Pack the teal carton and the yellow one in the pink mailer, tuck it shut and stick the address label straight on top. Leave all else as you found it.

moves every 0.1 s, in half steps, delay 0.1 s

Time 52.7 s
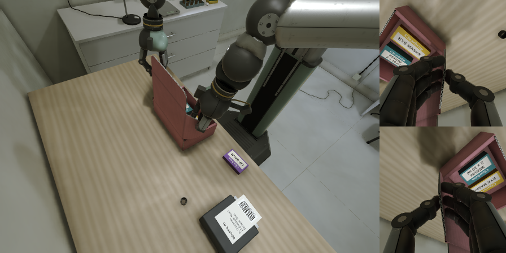C555 R481607383497598479599500486000t500492644i523505646m500506646r477507646e497514468 L520607329479598504478500402000t500509644i523495646m500494646r477493646e606518311

R515498495499538502500e502500486 L502498516500462500500
R515498495499538502500 L505498515500464500500
R517498496498536504500 L505500515499464502500
R519500497498534504500 L505500515498464504500
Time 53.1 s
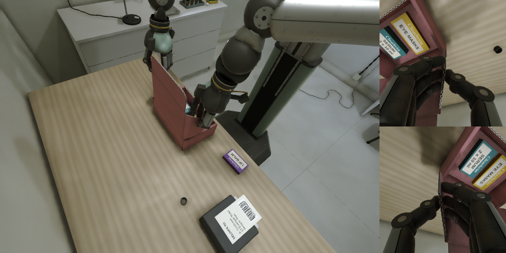C555 R483607382491598480591500459000t500492644i523505646m500506646r477507646e497514467 L520607332478598499506500400000t500509644i523495646m500494646r477493646e604518312

R519500497496534505500 L504500517498464506500
R520500498491536505500 L506502518499464508500
R520502500490536504500 L507502518499466513500
R520504500487532505500 L509504519500468515500
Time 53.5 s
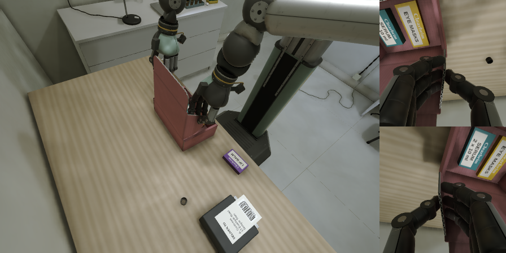C555 R486607381483596480577500436000t500492644i523505646m500506646r477507646e497516466 L520608335476597491532500405000t500508644i523495646m500494646r477493646e603520312

R522504500482530506500r500484493 L510506517501470518500
R523508503478526506500 L513508516501474522500e516512487
R525512508475520509500 L516510518500478526500
R526514511471514512500e495522542 L519512517500486530500i500513495r500517492
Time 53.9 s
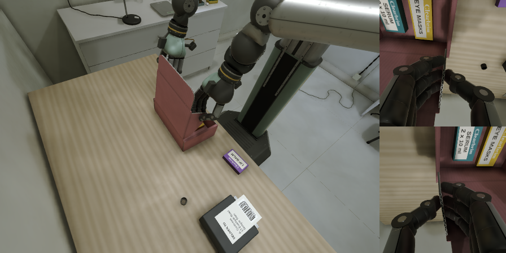C555 R491609381472592471559492420000t500492644i523505646m500506646r477507646e496520472 L522610339463592484554507416000t500508644i523495646m500494646r477493646e607523309

R524518515470504513500 L522516516497496533500
R524520515471496516500 L522518514494504534500
R525524517471490518500i500487494m500484492r500483491 L522520514494508534500
R523526516472488519500 L523522512492512534500
